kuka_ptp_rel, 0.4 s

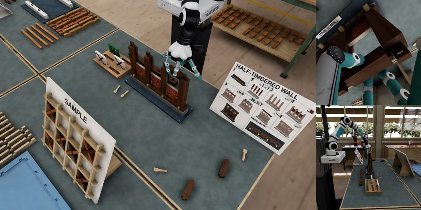R joints -42 28 101 -18 39 55, 536 363 284, 29 0 -96, 96 0 29, 29, tips 0 -25 143, 116 -38 126, 13 17 150, -13 17 150, -115 -38 127. Torso joints 794. Base. Camera 1117 806 1007, -43 -41 -81, -68 73 -1

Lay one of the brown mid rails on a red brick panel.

PTP_REL {A1 -0.05, A2 3.94, A3 1.05, A4 -2.54, A5 -5.04, A6 3.10}
GRIP(14.6)
